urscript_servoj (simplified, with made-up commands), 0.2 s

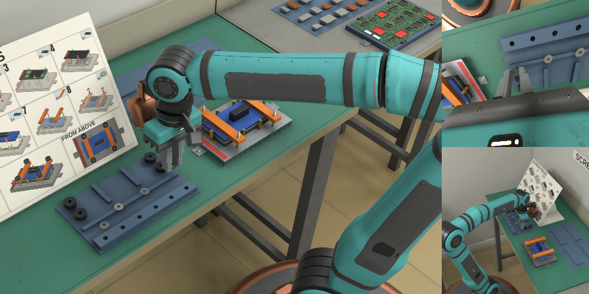R joints -37 -22 126 0 76 29, 352 220 42, 0 1 -100, -14 99 1, 17. Camera -451 742 984, 57 -46 -68, -58 -81 6
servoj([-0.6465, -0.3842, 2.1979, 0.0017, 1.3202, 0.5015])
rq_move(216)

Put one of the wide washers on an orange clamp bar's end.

servoj([-0.4974, -0.4032, 2.1760, 0.0002, 1.3630, 0.3533])
rq_move(227)
